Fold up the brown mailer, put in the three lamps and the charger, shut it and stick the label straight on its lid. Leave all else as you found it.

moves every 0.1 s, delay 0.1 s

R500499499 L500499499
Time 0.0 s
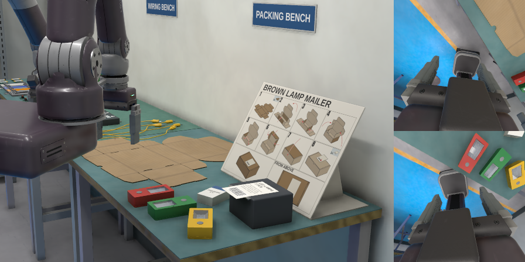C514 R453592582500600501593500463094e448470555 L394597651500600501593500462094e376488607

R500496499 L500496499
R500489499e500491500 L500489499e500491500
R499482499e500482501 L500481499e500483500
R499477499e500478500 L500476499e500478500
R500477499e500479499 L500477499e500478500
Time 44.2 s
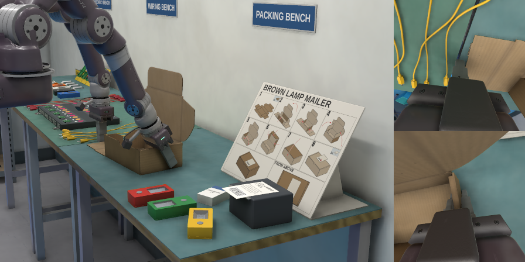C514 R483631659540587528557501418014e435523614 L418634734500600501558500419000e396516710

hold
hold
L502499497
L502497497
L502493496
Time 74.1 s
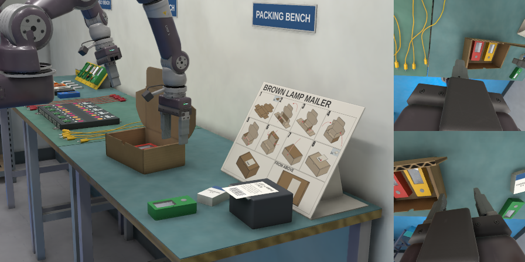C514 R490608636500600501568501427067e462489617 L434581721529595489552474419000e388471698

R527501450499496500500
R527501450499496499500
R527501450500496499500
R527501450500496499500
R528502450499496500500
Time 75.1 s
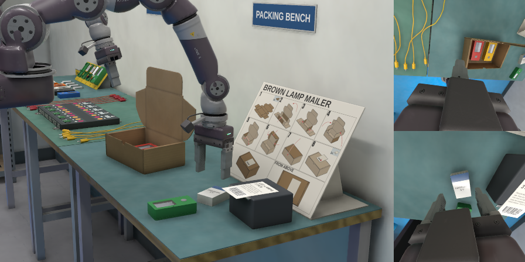C514 R515620593500600500577501436073e478503588 L434581721529595489552475419000e388471698

hold
hold
hold
hold
R499499501
hold
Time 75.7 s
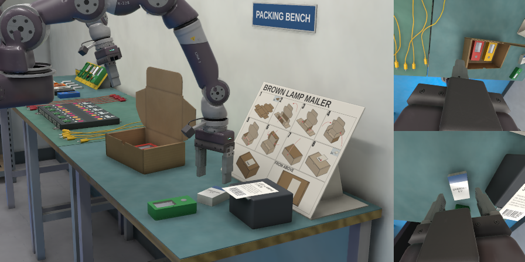C514 R515620593500600500577500436073e478503588 L434581721529595489552475419000e388471698

hold
hold
R499511499
R499523498500499500500
R499527498
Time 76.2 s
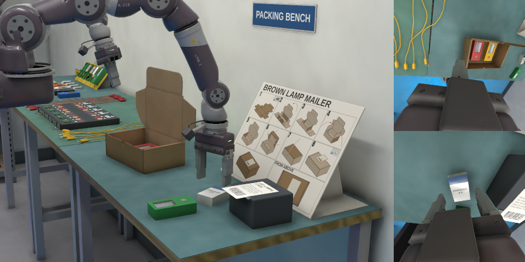C514 R515625593500600500578500437073e479508588 L434581721529595489552475419000e388471698

R499523499500500500482
R499516500
R499509500
R499503500
hold
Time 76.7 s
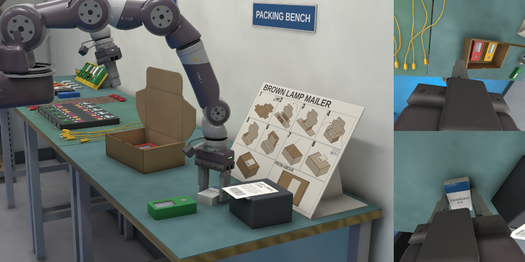C514 R515633592500600500578500437055e480515588 L434581721529595489552475419000e388471698

hold
R499499500500500500497
R499499500500500500496
R499499500500500499497
hold
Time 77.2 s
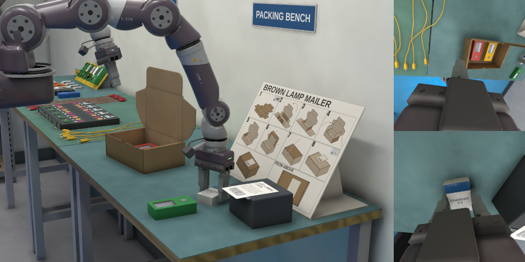C514 R515633592500600500578500437050e480515588 L434581721529595489552475419000e388471698

R499499499500500500497
hold
R499498500
R499493500
R499485500
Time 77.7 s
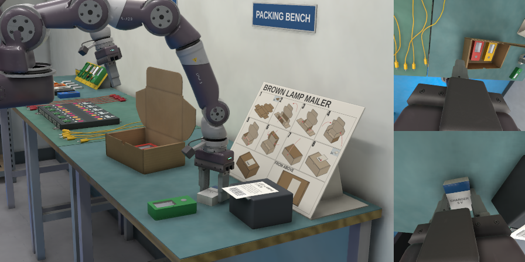C514 R515632592500600500578500437049e480514588 L434581721529595489552475419000e388471698

R499468500
R499452501
R494447508500501500500
R488452517500502500500
R480470531500503501500
